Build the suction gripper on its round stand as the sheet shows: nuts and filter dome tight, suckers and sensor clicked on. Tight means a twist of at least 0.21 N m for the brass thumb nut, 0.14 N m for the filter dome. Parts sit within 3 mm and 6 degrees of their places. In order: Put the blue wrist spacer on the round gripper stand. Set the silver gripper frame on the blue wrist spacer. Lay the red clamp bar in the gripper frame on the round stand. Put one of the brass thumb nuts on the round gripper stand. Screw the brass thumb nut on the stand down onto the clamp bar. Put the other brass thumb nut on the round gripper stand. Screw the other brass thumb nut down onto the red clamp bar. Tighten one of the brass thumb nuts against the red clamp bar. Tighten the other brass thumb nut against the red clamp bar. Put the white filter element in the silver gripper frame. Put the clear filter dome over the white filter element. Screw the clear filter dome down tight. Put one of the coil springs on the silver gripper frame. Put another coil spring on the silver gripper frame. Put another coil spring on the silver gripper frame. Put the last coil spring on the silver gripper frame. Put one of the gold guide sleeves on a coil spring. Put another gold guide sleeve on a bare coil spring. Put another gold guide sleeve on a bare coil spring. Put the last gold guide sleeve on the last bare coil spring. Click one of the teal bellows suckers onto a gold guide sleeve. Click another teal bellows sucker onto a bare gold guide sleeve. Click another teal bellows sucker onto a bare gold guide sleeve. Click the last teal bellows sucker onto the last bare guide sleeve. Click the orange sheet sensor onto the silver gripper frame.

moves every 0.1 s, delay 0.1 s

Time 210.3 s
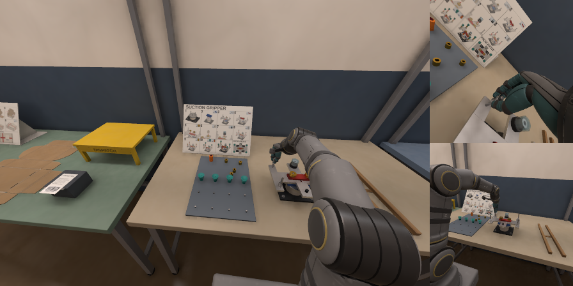C534 R568607378499600502507498600006t513529604i520546606m505547605e548552276

R500508500
R500508500
R500508500
R501508500
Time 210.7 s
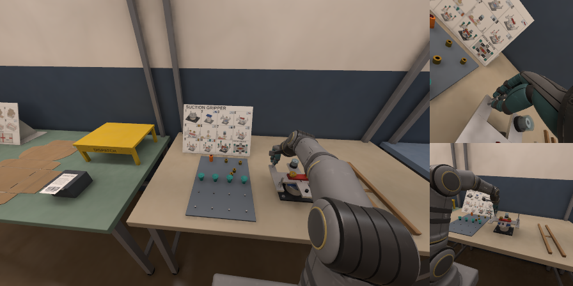C534 R568610378499600502507498600006t513529604i520546606m505547605e548552276

R501508500
R501508500
R500508500
R500506501t500504499i500497499m500498499
